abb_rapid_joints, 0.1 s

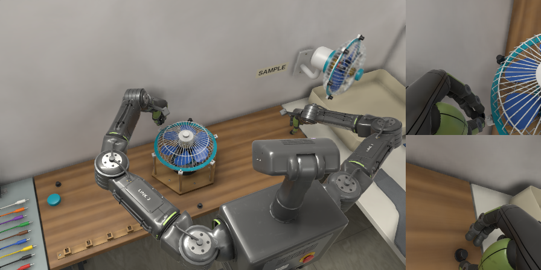R joints 95 70 -120 92 50 -48 77, 519 -475 37, 0 0 -100, 85 -52 0, 29, tips 15 25 124, 24 69 125, 6 68 125, -10 40 66, -21 39 59. L joints 97 28 -98 63 112 -54 -22, 635 111 189, -1 0 -100, -62 79 0, 5, tips 16 -37 124, 23 -55 125, 6 -59 125, -10 -43 56, -22 -42 51. Torso joints 401. Base. Camera -281 403 1222, 58 -31 -76, -41 -91 6
T_ROB_R: MoveAbsJ [95.2,70.1,-120.3,92.5,50.1,-47.8,76.7], vmax, fine, tool0;
T_ROB_R: g_MoveTo 28.5;
T_ROB_R: Set_thumb [14.8,25.0,124.3];
T_ROB_R: Set_index [23.9,68.7,124.8];
T_ROB_R: Set_middle [6.5,68.3,125.0];
T_ROB_R: Set_ring [-9.7,39.8,65.8];
T_ROB_R: Set_little [-21.5,38.9,59.4];
T_ROB_L: MoveAbsJ [97.1,28.4,-98.3,63.0,111.6,-53.8,-22.4], vmax, fine, tool0;
T_ROB_L: g_MoveTo 4.5;
T_ROB_L: Set_thumb [15.6,-37.5,123.9];
T_ROB_L: Set_index [23.5,-55.3,125.5];
T_ROB_L: Set_middle [5.6,-58.7,124.6];
T_ROB_L: Set_ring [-10.0,-43.4,55.6];
T_ROB_L: Set_little [-21.9,-41.8,50.7];
Set_torso [400.5];
Set_base [0.0,0.0,0.0];

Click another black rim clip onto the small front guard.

T_ROB_R: MoveAbsJ [95.3,70.2,-120.3,92.6,50.0,-47.9,76.8], vmax, fine, tool0;
T_ROB_R: g_MoveTo 28.6;
T_ROB_R: Set_thumb [15.1,25.0,124.0];
T_ROB_R: Set_index [24.1,69.0,124.8];
T_ROB_R: Set_middle [5.8,67.9,124.3];
T_ROB_R: Set_ring [-9.7,39.8,65.7];
T_ROB_R: Set_little [-21.3,38.8,59.5];
T_ROB_L: MoveAbsJ [96.0,27.7,-98.1,61.5,111.2,-53.1,-23.5], vmax, fine, tool0;
T_ROB_L: g_MoveTo 0.0;
T_ROB_L: Set_thumb [16.5,-48.1,120.4];
T_ROB_L: Set_index [22.0,-48.9,123.0];
T_ROB_L: Set_middle [5.8,-53.4,122.3];
T_ROB_L: Set_ring [-10.4,-43.0,55.6];
T_ROB_L: Set_little [-21.4,-41.5,51.0];
Set_base [0.0,-0.1,0.0];
